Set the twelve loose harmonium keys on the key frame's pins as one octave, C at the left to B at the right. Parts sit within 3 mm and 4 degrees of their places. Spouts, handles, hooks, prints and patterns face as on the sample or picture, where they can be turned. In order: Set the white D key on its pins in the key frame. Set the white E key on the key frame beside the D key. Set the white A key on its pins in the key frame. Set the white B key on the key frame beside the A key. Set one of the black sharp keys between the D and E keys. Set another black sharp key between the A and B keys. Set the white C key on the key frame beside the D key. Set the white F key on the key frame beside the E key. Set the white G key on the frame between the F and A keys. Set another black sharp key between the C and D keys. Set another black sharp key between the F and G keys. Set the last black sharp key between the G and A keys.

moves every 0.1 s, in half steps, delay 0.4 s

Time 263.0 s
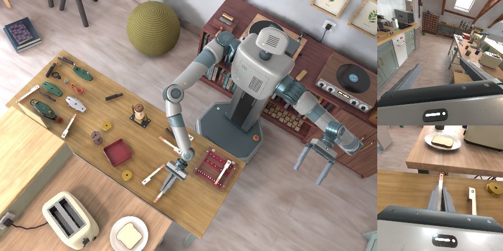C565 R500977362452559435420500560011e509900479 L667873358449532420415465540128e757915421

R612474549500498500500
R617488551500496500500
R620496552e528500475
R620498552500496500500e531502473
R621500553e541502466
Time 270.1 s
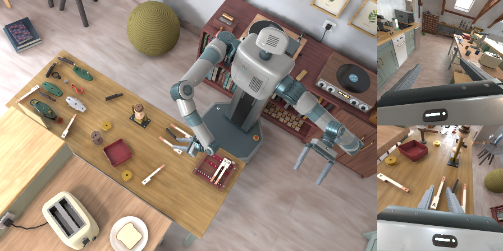C565 R515963432432565534544500590039e520876470 L667873358449532420415465540128e757915421

R496526506
R499518503
R499508503498500501500
hold
hold
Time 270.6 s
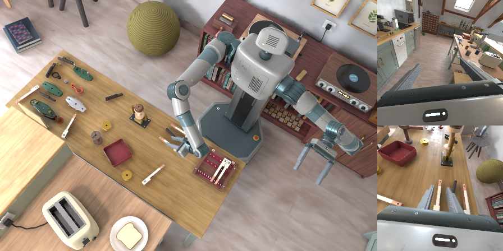C565 R508969437439566544558499581039e516881472 L667873358449532420415465540128e757915421

R499498503500500500500
hold
hold
hold
R501514502500500500491
R499528503
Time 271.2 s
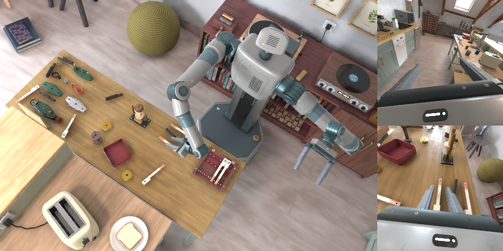C565 R507971437439566544558500581039e516882472 L667873359449532420415465540128e757915421

R499540503
R499540503
R501534502
R502524504
R501512502
hold
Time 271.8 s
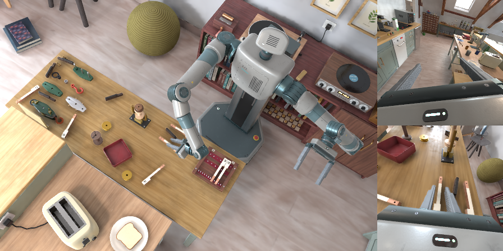C565 R507975436439565544558500581030e516886472 L667873358449532420415465540128e757915421

R499500503
R499498503500500500492
hold
hold
hold
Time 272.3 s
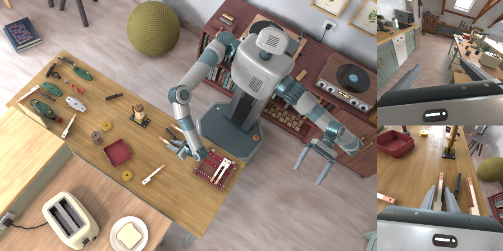C565 R508980436439565544558500581030e517889471 L667873358449532420415465540128e757915421

R500498504500500500478
hold
hold
hold
hold
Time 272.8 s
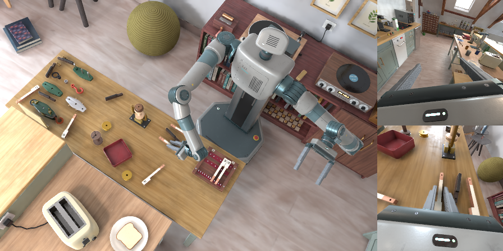C565 R507980436439565544558500581011e517889471 L667873358449532420415465540128e757915421

hold
R501488502
R501476502
R506450499498496501500
R512432496500490500500
R524424490500480500500
R535430485500472500500
R546450479500464500500
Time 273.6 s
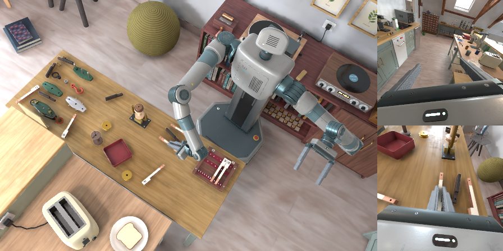C565 R508978436438565544558500582011e517887471 L667873358449532420415465540128e757915421

R552470474500460500500
R555486472500456500500
R557494471500456500500
R557498471500454500500
R559498470500454500500
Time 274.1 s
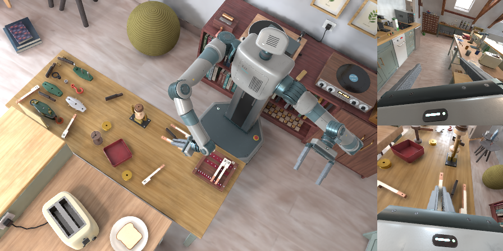C565 R513964433432566533544500590011e518877471 L667873359449532420415465540128e757915421

R557498471500454500500e530478485
R557498471500454500500
R557498471499454498500
R560498472499454498500
R557498471499454498500
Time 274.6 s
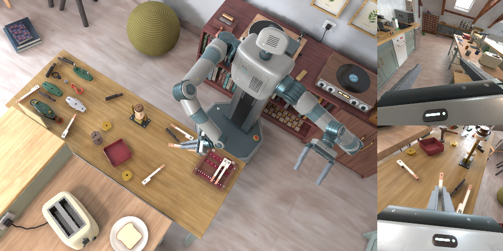C565 R526963426425565508511500599011e523872468 L667873358449532420415465540128e757915421

R557498471500454500500
R557498471500454500500
R557500471500454500500e499514498
R557498471500454500500e496514500
R557500471500454500500e496510500
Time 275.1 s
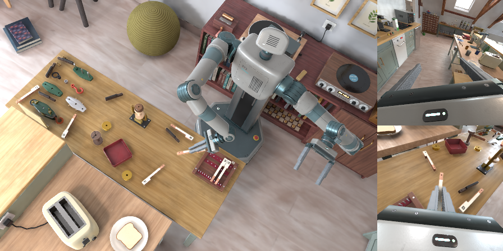C565 R539963419427565482476500597011e529868465 L667873358449532420415465540128e757915421

R557496471500454500500e502496499
R558498473500454500500e506488499
R556498474499456498500
R552498474499458498500
R543502478499464498500
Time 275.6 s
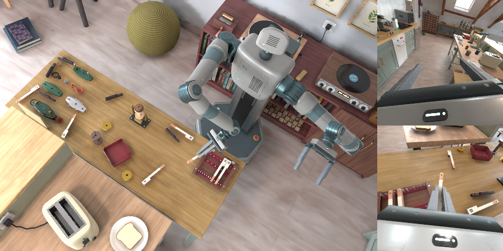C565 R551963412437565458444500583011e530869465 L667873358449532420415465540128e757915421

R532506484500472500500
R521512492500484500500
R510514497500492500500
R504514500
R501510502e504508496
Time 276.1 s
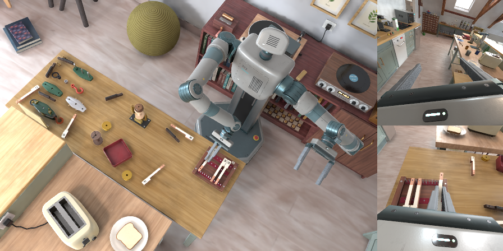C565 R563963406454566440420500560011e530866465 L667873358449532420415465540128e757915421

Re509500495
hold
hold
hold
hold
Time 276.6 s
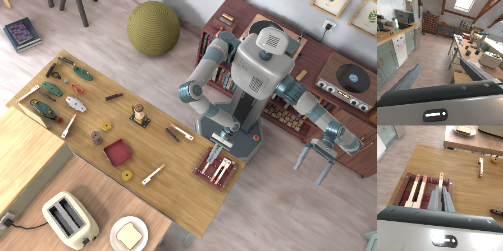C565 R566966404459566437416500554011e530869465 L667873358449532420415465540128e757915421

R499500503
R497504504
R497510504
R499512503
R499510503
R500510504
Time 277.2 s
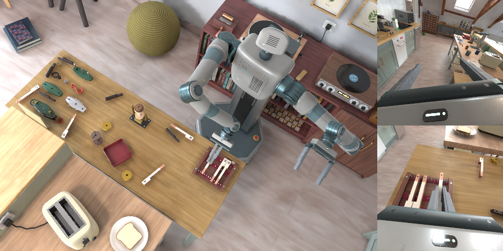C565 R566967404459566437416500554011e530868464 L667873358449532420415465540128e757915421

R500510504
R500510504
R501510502
R501510502
R501510502
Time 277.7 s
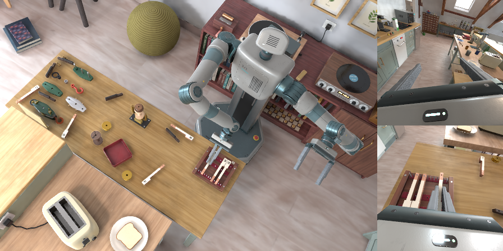C565 R566969404459566437416500554011e530870464 L667873358449532420415465540128e757915421

R499510503
R499510503
R499510503
R499508503
hold
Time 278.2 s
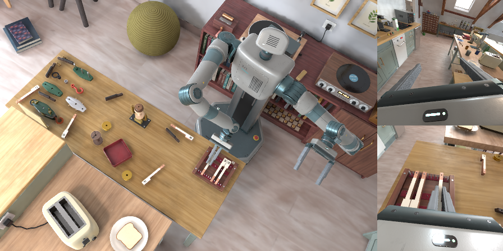C565 R566972404459566437416500554011e531874464 L667873358449532420415465540128e757915421

hold
hold
R500498504498500501510
R500498504498500501506
hold
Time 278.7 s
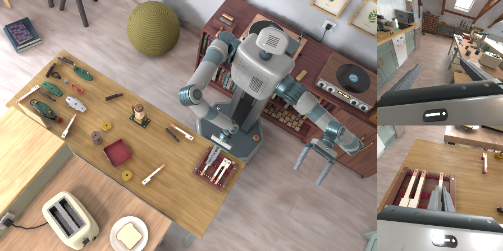C565 R566974404459566437416500554011e531875463 L667873358449532420415465540128e757915421

hold
hold
hold
hold
hold
R501496502
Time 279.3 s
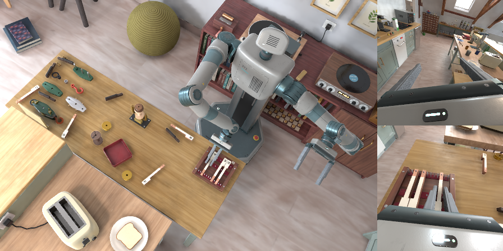C565 R566974404459565436416500554021e531875463 L667873358449532420415465540128e757915421

R501488502
R499478503e503480501
R496462506502504499500e500466504
R494454510504506498500e499458507
R488460520506514495500
R480472530510522493523
R471486539512530489500
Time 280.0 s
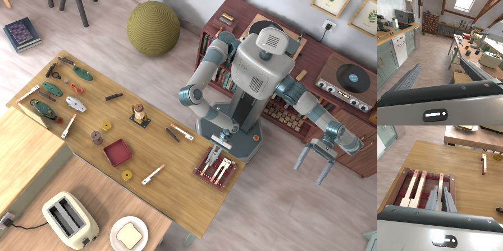C565 R566972404459565436416500554017e531872464 L667873358449532420415465540128e757915421

R467494546515536486500
R463498550515540486500e476496514
R462498553516542483500
R462498553514542484500
R462498553513542482500
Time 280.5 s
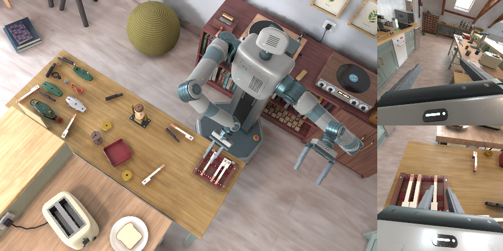C565 R562966409454571447425500566040e527867467 L667873358449532420415465540128e757915421

R462498553512542480500
R462498553510542479500
R462498553510542479500e453504535
R463500552508540480500e452504538
R463498552507540479500e446504545
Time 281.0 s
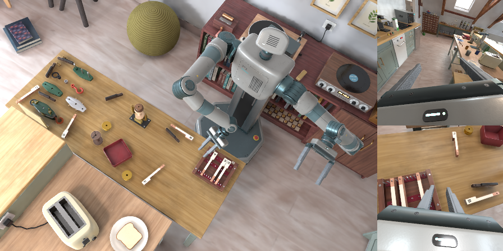C565 R554966419451581469446500584040e521867470 L667873358449532420415465540128e757915421

R463498552504540478500e446512548
R462498553504542478500e442510554
R461500556503542479500
R462500553502542477500
R463498552500540478500
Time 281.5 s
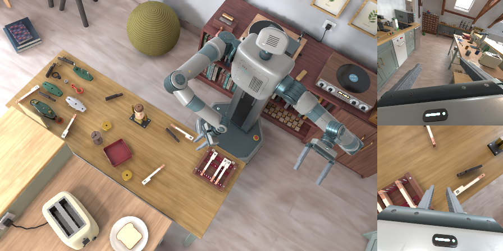C565 R546966430458590489475500597040e510868479 L667873358449532420415465540128e757915421

R462498553497540477500
R462498553495542478500
R462498553495542478500
R462500553495542478500
R463500552495540480500e452510591
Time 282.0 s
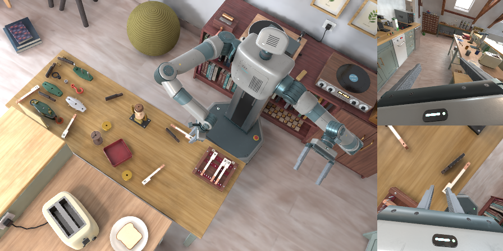C565 R537966443475597503510500600040e493871497 L667873358449532420415465540128e757915421

R466502548493538481500
R472510541493530486500
R478518531494524487500
R486528521496514493500
R493532513498508496500
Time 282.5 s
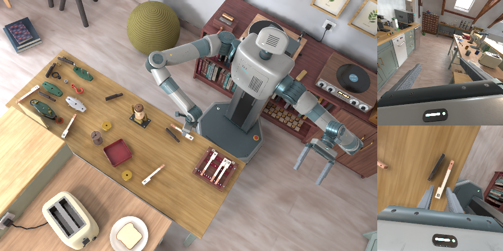C565 R530966453491600504538500593040e484874513 L667873359449532420415465540128e757915421

R498528505
R499518503
hold
hold
R499500503
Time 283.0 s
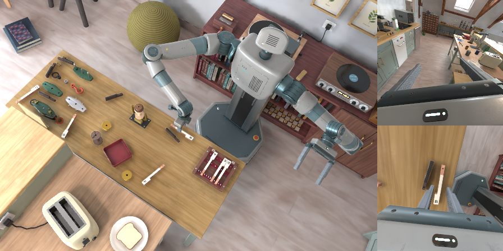C565 R525970459500600501553500585040e478879525 L667873359449532420415465540128e757915421

hold
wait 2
R499512503500500500490
R500528504
R500540504
R500542504
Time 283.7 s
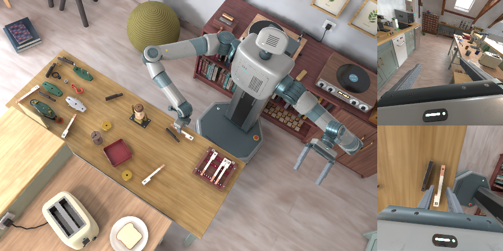C565 R525973459500600500553500585040e478881525 L667873358449532420415465540128e757915421

R499534503
R499524503
hold
hold
hold
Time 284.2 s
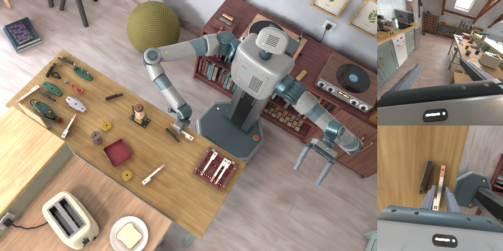C565 R525980459500600501553499585030e478884524 L667873358449532420415465540128e757915421

R501498502497500499492
hold
hold
R499498503500500500500
R499498503500500500478
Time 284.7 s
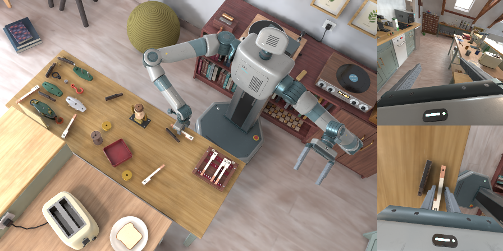C565 R525982459500600501553500585030e479887524 L667873358449532420415465540128e757915421

hold
hold
hold
hold
hold
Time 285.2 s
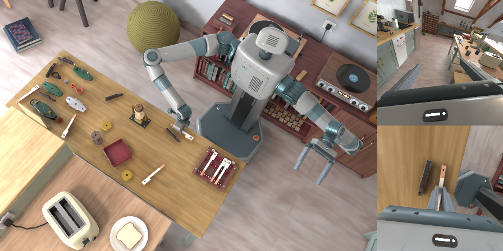C565 R525982459500600500553500585011e478887525 L667873358449532420415465540128e757915421

R501488502e500490496
R501474502e503478496 Le500496500
R504448496500494500500
R509430491500488500500
R518422478500478500500
R525430470500470500500
R532452457500462500500
R534474452500456500500
R537490448500452500500
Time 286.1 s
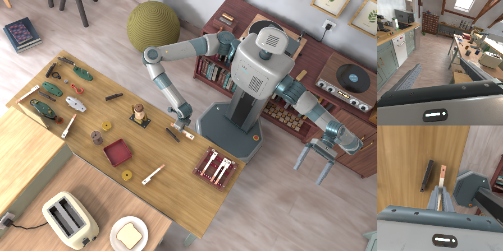C565 R525975458500600500551500586011e479881524 L667873359449532420415465540128e757915421

R537496450500452500500e529496438
R537498450500452500500
R537498450497454499500
R539498449497452499500
R539500449497452499500
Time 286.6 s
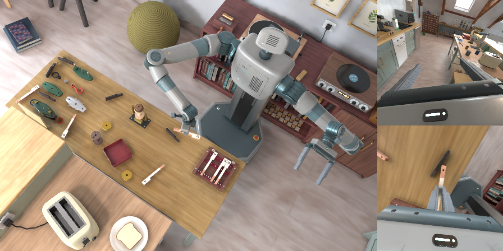C565 R532965449500600500524500597011e483876514 L667873358449532420415465540128e757915421

R538498447500452500500
R537498448500452500500
R537498448500454500500
R537498450497452499500
R539498449497452499500
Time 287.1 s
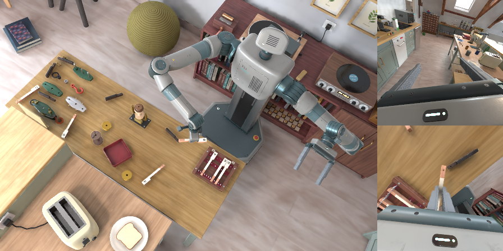C565 R540965437500600500487500599011e490877502 L667873358449532420415465540128e757915421

R537498450498452501500
R538498447498454501500
R537498448498454501500
R537498450500454500500
R535498453500456500500
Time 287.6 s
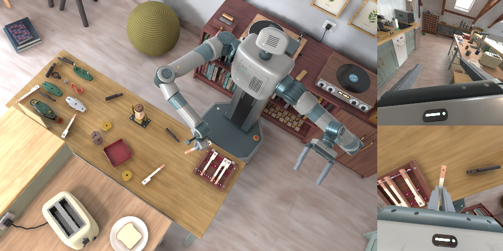C565 R549965425500600500452500588011e498879490 L667873358449532420415465540128e757915421

R529502461499462498500
R523506470497470499500
R513510482497482499500
R507514492498490501500
R504512498
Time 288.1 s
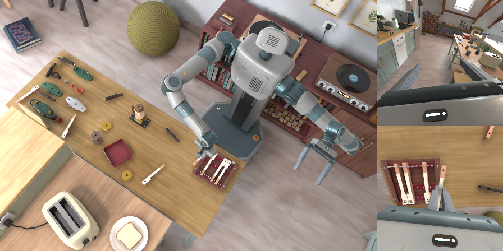C565 R557965413500600501424499565011e507880479 L667873358449532420415465540128e757915421

R501510502
hold
hold
hold
hold
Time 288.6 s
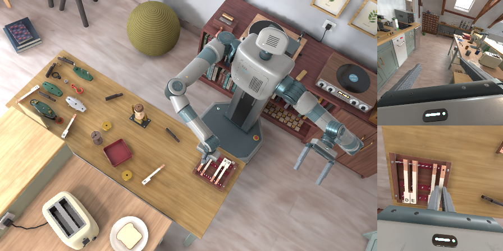C565 R560968408500600500416500554011e511883476 L667873359449532420415465540128e757915421

R501504502
R501508502
R501510502
R499510503
R499510503
R499512503
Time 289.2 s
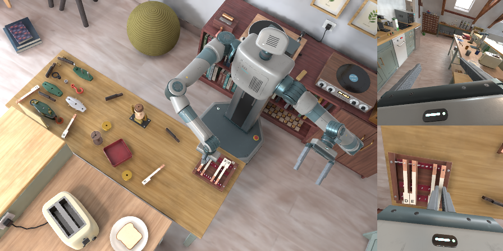C565 R560969408500600500416500554011e512884475 L667873358449532420415465540128e757915421

R499510503
R499510503e504502496
R499510503
R499510503
R501510502
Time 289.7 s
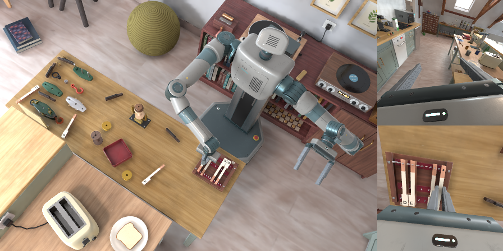C565 R560972408500600500416500554011e512885475 L667873358449532420415465540128e757915421

R501510502
R499510503
R500510504
R500506504
hold
